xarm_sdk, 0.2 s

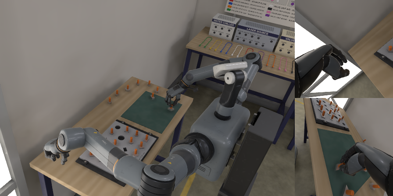R 429 -346 58, 0 -1 -100, 65 76 -1, 4, tips 17 36 123, 24 56 125, 6 56 124, -13 40 62. L 522 456 187, 0 1 -100, -100 0 0, 23, tips 17 -27 124, 25 -66 125, 6 -66 124, -13 -40 66. Base. Camera -109 901 1043, 41 -71 -58, -82 -56 10
right.set_servo_cartesian([429.2, -346.0, 57.8, -179.4, 0.5, 139.7])
right.set_gripper_position(37)
right.move_thumb(16.8, 35.5, 123.0)
right.move_index(24.3, 56.4, 124.6)
right.move_middle(5.6, 56.1, 124.2)
right.move_ring(-13.2, 40.2, 61.7)
left.set_servo_cartesian([522.4, 455.7, 187.2, -180.0, 0.3, -90.0])
left.set_gripper_position(199)
left.move_thumb(16.8, -27.0, 123.7)
left.move_index(25.2, -65.9, 124.6)
left.move_middle(5.6, -66.1, 124.2)
left.move_ring(-13.1, -40.3, 66.5)
base.move(0.0, 0.0, 0.0)

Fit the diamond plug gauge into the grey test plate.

right.set_servo_cartesian([427.7, -327.8, 93.8, -179.4, 0.5, 143.7])
right.set_gripper_position(0)
right.move_thumb(17.8, 43.7, 120.7)
right.move_index(24.4, 50.6, 122.6)
right.move_middle(5.6, 52.9, 123.0)
right.move_ring(-13.2, 40.2, 59.3)
left.set_servo_cartesian([522.1, 456.2, 187.2, -180.0, 0.3, -90.0])
left.move_thumb(16.9, -26.9, 123.8)
left.move_index(24.8, -66.2, 125.3)
left.move_ring(-13.4, -40.7, 66.0)
